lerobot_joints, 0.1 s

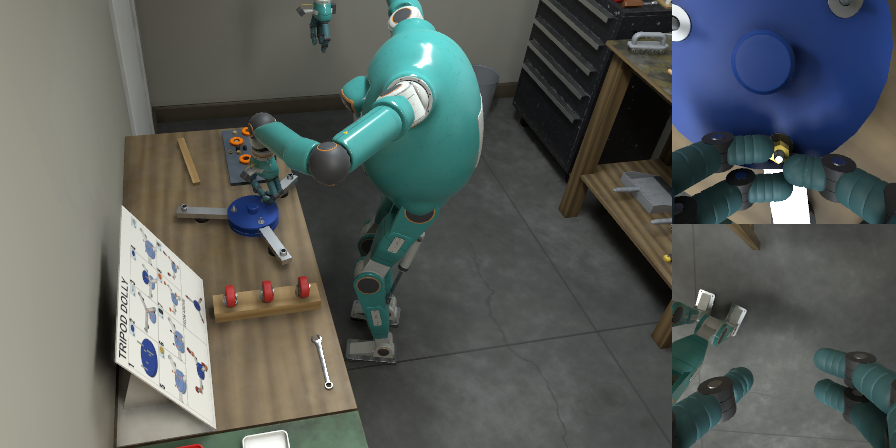R joints 71 97 -41 131 -69 96 -62, 307 -311 210, 0 0 -100, 47 -88 0, 40, tips 0 -29 145, 12 28 146, -12 28 146. L joints 64 84 -64 122 -93 77 20, 367 313 39, 0 -1 -100, 84 -55 0, 0, tips 0 8 129, 12 -14 131, -12 -2 128. Torso joints 482. Base. Camera 46 1694 1187, 6 -75 -66, -99 -13 5
{"right_j1.pos": 70.6, "right_j2.pos": 96.9, "right_j3.pos": -40.8, "right_j4.pos": 131.0, "right_j5.pos": -68.5, "right_j6.pos": 95.6, "right_j7.pos": -62.1, "right_grip.pos": 31, "right_thumb_x.pos": 0.0, "right_thumb_y.pos": -29.0, "right_thumb_z.pos": 145.3, "right_index_x.pos": 11.5, "right_index_y.pos": 27.7, "right_index_z.pos": 146.5, "right_middle_x.pos": -11.5, "right_middle_y.pos": 27.7, "right_middle_z.pos": 146.3, "left_j1.pos": 63.7, "left_j2.pos": 84.5, "left_j3.pos": -64.1, "left_j4.pos": 122.0, "left_j5.pos": -93.5, "left_j6.pos": 77.4, "left_j7.pos": 20.0, "left_grip.pos": 0, "left_thumb_x.pos": 0.0, "left_thumb_y.pos": 8.3, "left_thumb_z.pos": 129.0, "left_index_x.pos": 11.5, "left_index_y.pos": -13.8, "left_index_z.pos": 130.5, "left_middle_x.pos": -11.5, "left_middle_y.pos": -1.9, "left_middle_z.pos": 128.2, "t1.pos": 481.9, "forward.pos": 0.0, "left.pos": 0.0, "turn_left.pos": 0.0}

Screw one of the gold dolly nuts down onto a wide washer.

{"right_j1.pos": 70.6, "right_j2.pos": 96.6, "right_j3.pos": -40.9, "right_j4.pos": 130.9, "right_j5.pos": -68.7, "right_j6.pos": 95.7, "right_j7.pos": -62.0, "right_grip.pos": 31, "right_thumb_x.pos": 0.0, "right_thumb_y.pos": -29.1, "right_thumb_z.pos": 145.2, "right_index_x.pos": 11.5, "right_index_y.pos": 27.5, "right_index_z.pos": 146.4, "right_middle_x.pos": -11.5, "right_middle_y.pos": 28.3, "right_middle_z.pos": 146.3, "left_j1.pos": 64.8, "left_j2.pos": 85.1, "left_j3.pos": -65.9, "left_j4.pos": 121.9, "left_j5.pos": -93.0, "left_j6.pos": 76.6, "left_j7.pos": -9.0, "left_grip.pos": 0, "left_thumb_x.pos": 0.0, "left_thumb_y.pos": 2.0, "left_thumb_z.pos": 124.8, "left_index_x.pos": 11.5, "left_index_y.pos": -6.8, "left_index_z.pos": 127.4, "left_middle_x.pos": -11.5, "left_middle_y.pos": -0.8, "left_middle_z.pos": 127.6, "t1.pos": 482.3, "forward.pos": 0.0, "left.pos": 0.0, "turn_left.pos": 0.0}
